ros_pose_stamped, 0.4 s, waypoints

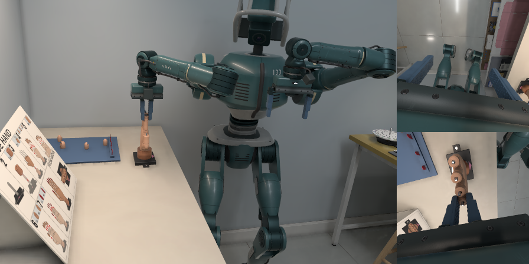R 180 -419 190, 1 0 -100, -21 98 0, 15. L 350 45 280, 0 0 -100, 0 -100 0, 110. Base. Camera 1390 -327 586, -94 8 -34, 6 100 7
right_pose: {position: {x: 0.1795, y: -0.4192, z: 0.1905}, orientation: {x: -0.105, y: 0.994, z: -0.001, w: 0.003}}
right_gripper: {position: 0.0151}
left_pose: {position: {x: 0.3497, y: 0.0446, z: 0.2803}, orientation: {x: 1.000, y: 0.000, z: 0.000, w: 0.000}}
left_gripper: {position: 0.1100}
base: {forward: 0.0000, left: 0.0000, turn_left: 0.000}

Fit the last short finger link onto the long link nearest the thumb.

right_gripper: {position: 0.0301}
base: {forward: -0.0001, left: -0.0001, turn_left: 0.000}
